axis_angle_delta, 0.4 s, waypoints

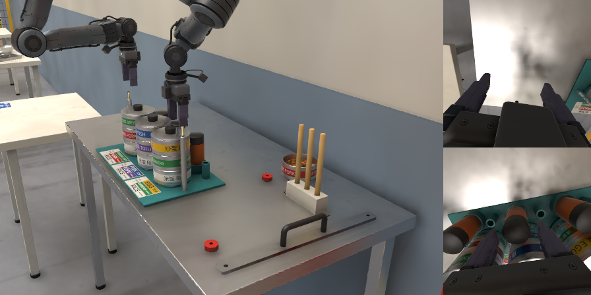R 283 -152 142, 0 0 -100, 6 -100 0, 70. L 257 296 179, 0 0 -100, 0 -100 0, 94. Base. Camera -196 -1390 583, 42 82 -38, 89 -46 0

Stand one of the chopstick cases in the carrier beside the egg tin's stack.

right position: 2.5 -5.4 5.7; rotation: -0.05 0.00 -1.00 7.6; gripper: 6.0
left position: 0.0 0.0 0.0
base: 0.0 0.0 0.0
